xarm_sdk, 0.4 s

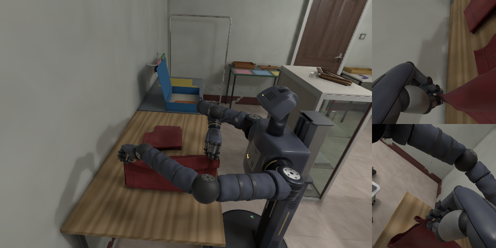R 310 32 1006, 2 26 -97, 9 96 26, 0, tips 14 38 124, 21 50 126, 2 49 126, -13 47 122, -28 49 109. L 744 0 938, 49 -6 -87, -34 90 -26, 0, tips 17 -39 125, 24 -52 126, 4 -49 125, -12 -47 122, -27 -49 109. Base. Camera 466 778 1607, -1 -87 -50, -100 -1 4
right.set_servo_cartesian([310.3, 31.8, 1006.2, 165.0, 0.0, 174.9])
right.set_gripper_position(0)
right.move_thumb(14.3, 38.3, 123.6)
right.move_index(21.1, 50.5, 125.7)
right.move_middle(1.6, 49.1, 126.4)
right.move_ring(-12.7, 47.0, 121.8)
right.move_little(-27.9, 48.8, 109.4)
left.set_servo_cartesian([744.4, 0.2, 937.9, -163.5, 25.2, -152.1])
left.set_gripper_position(0)
left.move_thumb(16.8, -39.4, 125.3)
left.move_index(24.0, -52.4, 126.3)
left.move_middle(4.0, -48.7, 125.2)
left.move_ring(-12.4, -47.2, 121.7)
left.move_little(-27.2, -49.1, 109.4)
base.move(0.0, 0.0, 0.0)

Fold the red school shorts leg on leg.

right.set_servo_cartesian([308.4, -3.5, 1002.2, 163.2, 0.4, 175.3])
right.move_thumb(20.5, 75.7, 102.9)
right.move_index(18.4, 26.8, 113.6)
right.move_middle(5.3, 36.0, 118.6)
right.move_ring(-12.7, 47.7, 121.8)
left.set_servo_cartesian([741.2, -23.8, 935.3, -163.4, 25.5, -150.5])
left.move_thumb(17.0, -61.9, 115.9)
left.move_index(20.0, -37.4, 120.6)
left.move_middle(4.7, -44.1, 122.5)
left.move_ring(-12.4, -48.0, 121.7)
left.move_little(-27.6, -49.9, 109.4)
base.move(-0.1, 0.0, 0.0)
